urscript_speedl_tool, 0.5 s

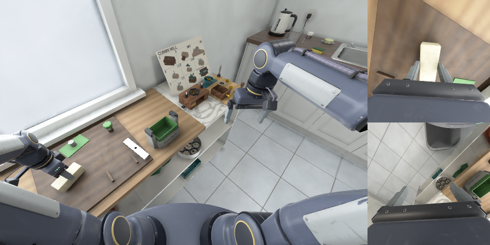R 214 377 341, 0 100 0, -100 0 -2, 110. L -484 581 222, 1 100 0, -92 1 40, 47. Base. Camera 641, 0 76 66, 100 0 0

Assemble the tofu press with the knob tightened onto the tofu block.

speedl(in_tool([0.000, 0.000, 0.000, 0.00, 0.00, 0.00]), a=5) # right
rq_move(0) # right
speedl(in_tool([-0.025, -0.017, -0.169, 0.00, -0.01, 0.05]), a=5) # left
rq_move(153) # left
set_base([0.000, 0.000, 0.000])
